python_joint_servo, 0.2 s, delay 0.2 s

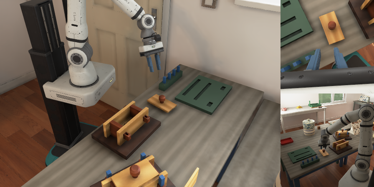R joints -15 1 132 -35 38 80, 464 31 154, 33 -27 -90, -63 -78 1, 32. Torso joints 409. Base. Camera 739 -939 723, -28 76 -58, 94 34 0
arm.servo_j([-0.270, 0.016, 2.296, -0.607, 0.657, 1.399])
arm.gripper.move(0.032)
torso.move(0.409)
base.move(0.000, 0.000, 0.000)

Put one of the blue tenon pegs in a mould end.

arm.servo_j([-0.375, 0.115, 2.303, -0.660, 0.479, 1.276])
